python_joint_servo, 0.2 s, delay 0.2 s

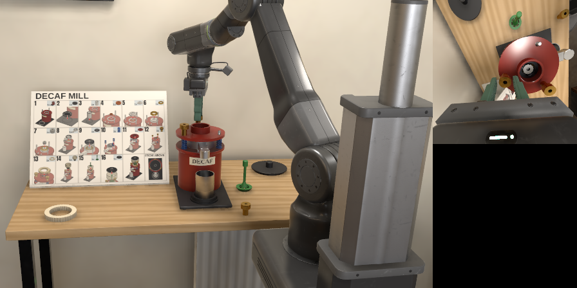R joints -24 46 60 0 74 128, 642 190 217, 0 0 -100, -97 24 0, 35. Torso joints 491. Base. Camera -926 435 652, 93 -18 -32, -18 -98 3
arm.servo_j([-0.422, 0.801, 1.042, 0.000, 1.299, 2.235])
arm.gripper.move(0.035)
torso.move(0.491)
base.move(0.000, 0.000, 0.000)

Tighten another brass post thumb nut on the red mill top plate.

arm.servo_j([-0.424, 0.800, 1.043, -0.002, 1.300, 1.358])
